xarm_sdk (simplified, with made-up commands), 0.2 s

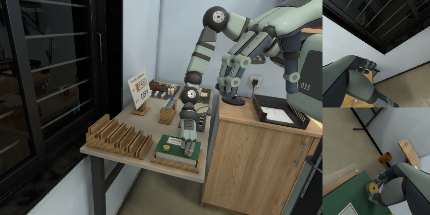R 436 -110 883, 1 0 -100, 21 98 0, 6, tips 6 28 104, 14 56 105, 6 37 53, -9 35 48. L 491 241 1245, 0 0 -100, -100 0 0, 81, tips 13 10 103, 18 -89 104, 3 -89 105, -11 -90 102. Base. Camera 662 472 1315, -17 -90 -40, -98 15 8
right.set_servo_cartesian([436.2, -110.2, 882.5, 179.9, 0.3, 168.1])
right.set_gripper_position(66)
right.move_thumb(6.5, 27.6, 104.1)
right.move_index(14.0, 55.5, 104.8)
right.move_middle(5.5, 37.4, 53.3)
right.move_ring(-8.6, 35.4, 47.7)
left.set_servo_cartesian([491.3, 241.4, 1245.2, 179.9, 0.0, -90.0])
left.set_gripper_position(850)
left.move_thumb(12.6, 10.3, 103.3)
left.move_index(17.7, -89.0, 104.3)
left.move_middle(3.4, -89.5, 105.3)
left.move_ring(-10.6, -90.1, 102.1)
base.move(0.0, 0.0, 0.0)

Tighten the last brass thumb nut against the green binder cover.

right.set_servo_cartesian([438.0, -109.3, 882.0, 179.4, 0.1, 156.1])
right.set_gripper_position(0)
right.move_thumb(19.0, 62.4, 86.3)
right.move_index(18.4, 25.0, 89.8)
right.move_middle(5.5, 38.2, 52.4)
right.move_ring(-8.6, 36.3, 46.8)
left.set_servo_cartesian([492.3, 241.6, 1244.8, 180.0, 0.0, -90.0])
